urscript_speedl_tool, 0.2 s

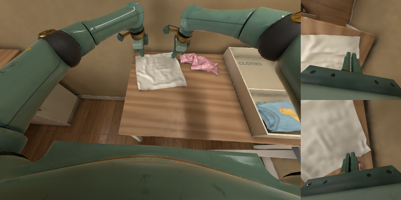R 138 414 500, -12 97 19, 7 -18 98, 3. L -47 410 510, 10 98 17, 5 -18 98, 5. Base. Head 3 64. Camera 459, 0 90 44, 100 0 0

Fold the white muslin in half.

speedl(in_tool([0.013, -0.028, -0.002, 0.06, -0.01, 0.02]), a=5) # right
rq_move(240) # right
speedl(in_tool([-0.023, -0.025, -0.010, 0.05, -0.01, 0.03]), a=5) # left
rq_move(238) # left
set_base([0.000, 0.000, 0.00])
set_head([0.00, 0.00])
